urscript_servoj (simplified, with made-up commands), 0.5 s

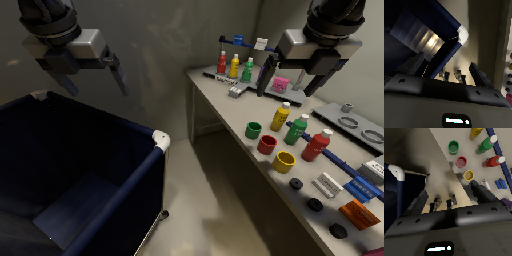R joints 133 50 -113 109 -74 83 -125, 444 -215 313, 27 0 -96, 0 -100 0, 104. L joints 108 52 -81 109 -86 100 -122, 445 215 313, 28 0 -96, 0 -100 0, 110. Torso joints 454. Base. Head 0 42. Camera 123 1 484, 74 0 -67, 0 -100 0
right: servoj([2.3209, 0.8722, -1.9690, 1.9071, -1.2996, 1.4539, -2.1843])
right: rq_move(14)
left: servoj([1.8777, 0.9013, -1.4130, 1.9031, -1.4963, 1.7371, -2.1283])
left: rq_move(0)
set_torso([0.454])
set_base([0.000, 0.000, 0.0000])
set_head([-0.0013, 0.7327])

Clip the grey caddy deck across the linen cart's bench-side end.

right: servoj([2.3216, 0.8766, -1.9691, 1.9081, -1.2998, 1.4553, -2.1871])
left: servoj([1.8784, 0.8947, -1.4134, 1.8994, -1.4969, 1.7379, -2.1254])
set_base([0.049, -0.005, -0.2165])
